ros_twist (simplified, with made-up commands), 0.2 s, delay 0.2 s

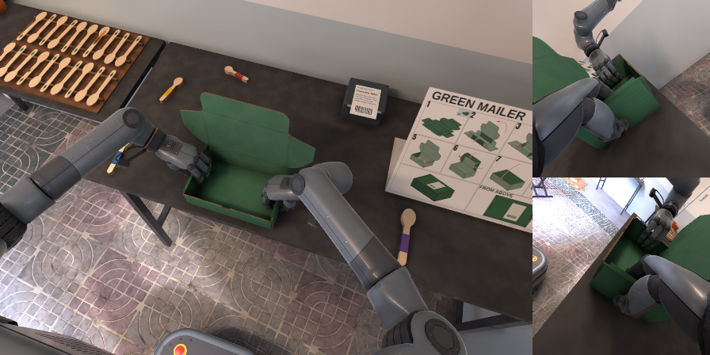R 569 -100 809, 0 0 -100, 2 100 0, 3, tips 17 40 122, 25 59 124, 6 60 123, -14 61 120. L 579 139 812, 2 -32 -95, 1 95 -32, 4, tips 16 -37 122, 24 -57 124, 6 -58 123, -14 -60 120. Base. Camera 209 -183 1659, 45 15 -88, 32 -95 0

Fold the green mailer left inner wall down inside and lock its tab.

right_twist: {linear: {x: 0.000, y: 0.000, z: 0.000}, angular: {x: 0.00, y: 0.00, z: 0.00}}
right_gripper: {position: 0.000}
right_thumb: {thumb_x: 0.000, thumb_y: 0.000, thumb_z: 0.000}
right_index: {index_x: 0.000, index_y: 0.000, index_z: 0.000}
right_middle: {middle_x: 0.000, middle_y: 0.000, middle_z: 0.000}
right_ring: {ring_x: 0.000, ring_y: 0.005, ring_z: 0.003}
left_twist: {linear: {x: 0.000, y: -0.002, z: -0.011}, angular: {x: 0.55, y: -0.01, z: 0.00}}
left_gripper: {position: 0.000}
left_thumb: {thumb_x: 0.000, thumb_y: 0.000, thumb_z: 0.000}
left_index: {index_x: -0.005, index_y: 0.005, index_z: -0.004}
left_middle: {middle_x: 0.000, middle_y: 0.006, middle_z: -0.005}
left_ring: {ring_x: 0.000, ring_y: 0.000, ring_z: 0.000}
cmd_vel: {linear: {x: 0.000, y: 0.000}, angular: {z: 0.00}}
